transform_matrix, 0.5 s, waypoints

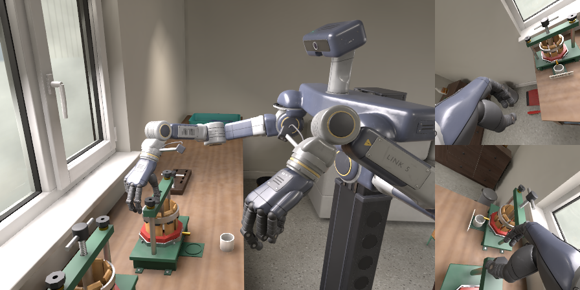R 625 -35 269, -1 0 -100, 60 80 -1, 51, tips 39 15 123, 23 81 125, 6 81 126, -10 40 66, -21 39 60. L 394 382 404, 1 0 -100, -98 -17 0, 16, tips 15 -31 125, 24 -63 125, 6 -63 125, -10 -41 66, -21 -39 60. Base. Camera 577 817 735, -20 -93 -31, -98 21 1
right matrix: -0.799 0.601 -0.007 0.625 0.601 0.799 -0.001 -0.035 0.005 -0.005 -1.000 0.269; gripper: 0.051; thumb: 0.039 0.015 0.123; index: 0.023 0.081 0.125; middle: 0.006 0.081 0.126; ring: -0.010 0.040 0.066; little: -0.021 0.039 0.060
left matrix: 0.174 -0.985 0.005 0.394 -0.985 -0.174 -0.001 0.382 0.002 -0.005 -1.000 0.404; gripper: 0.016; thumb: 0.015 -0.031 0.125; index: 0.024 -0.063 0.125; middle: 0.006 -0.063 0.125; ring: -0.010 -0.041 0.066; little: -0.021 -0.039 0.060
base: 0.000 0.000 0.000

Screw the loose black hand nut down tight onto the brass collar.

right matrix: -0.804 0.594 -0.002 0.628 0.594 0.804 -0.004 -0.044 -0.001 -0.004 -1.000 0.270; gripper: 0.033; thumb: 0.005 0.031 0.120; index: 0.024 0.081 0.126; middle: 0.006 0.081 0.125; ring: -0.010 0.040 0.065
left matrix: 0.173 -0.985 0.002 0.395 -0.985 -0.173 0.001 0.381 -0.001 -0.003 -1.000 0.404; gripper: 0.017; thumb: 0.015 -0.032 0.125; little: -0.021 -0.039 0.059
